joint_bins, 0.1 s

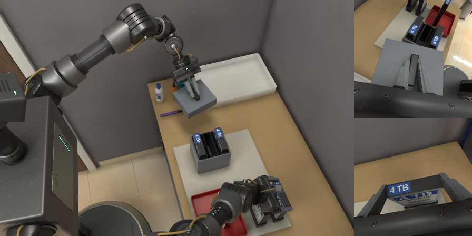R joints 89 8 -124 58 -26 -25 -42, 819 -116 174, 79 6 -61, 8 -100 0, 102. L joints 113 15 144 83 77 14 -64, 595 331 255, 25 -66 -71, -94 -35 0, 15. Torso joints 807. Base. Camera 429 -443 1301, 6 54 -84, 98 -18 -4

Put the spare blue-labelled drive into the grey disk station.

134 126 133 130 119 129 131 212 128 128 128 127 128 128 129 0 128 128 128 128
